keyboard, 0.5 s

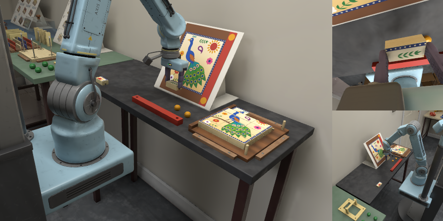R 26 361 984, 0 100 0, 68 0 -73, 55. Base. Camera 443, 2 45 90, 100 -4 0

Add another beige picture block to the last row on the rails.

> d117 s75 q1 x10
